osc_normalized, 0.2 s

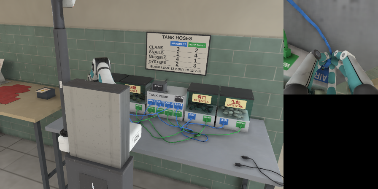R 642 452 39, 23 0 -97, 43 90 10, 5, tips 0 -12 145, 11 -2 145, 4 6 143, -4 13 146, -14 -10 142. Base. Camera -838 -469 751, 88 32 -34, 35 -94 2

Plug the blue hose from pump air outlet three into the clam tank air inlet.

[0.036, -0.001, -0.008, 0.000, 0.000, 0.000, 1.00, 0.000, 0.000, 0.000, 0.000, 0.000, 0.000, 0.000, 0.000, 0.000, 0.000, 0.000, 0.000, 0.000, 0.000, 0.000, 0.000, 0.000, 0.000]
